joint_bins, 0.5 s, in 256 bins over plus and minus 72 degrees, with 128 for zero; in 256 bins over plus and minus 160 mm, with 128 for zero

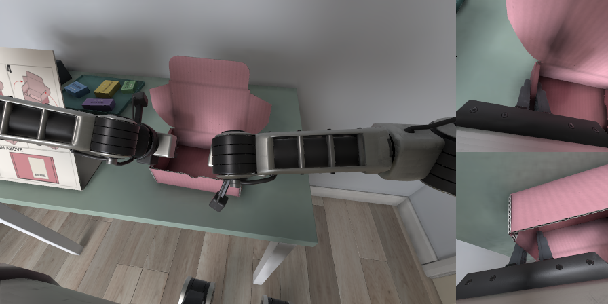R joints 74 7 -97 108 -143 94 -77, 413 46 42, 58 1 -81, 2 100 2, 20. L joints 94 63 -123 131 -151 61 -89, 429 241 36, 62 1 -78, 1 -100 -1, 9. Torso joints 324. Base. Head 12 50. Camera 114 16 433, 63 13 -77, 21 -98 0

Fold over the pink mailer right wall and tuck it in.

129 128 126 128 125 128 129 38 128 128 128 128 128 128 128 0 128 128 128 128 128 128
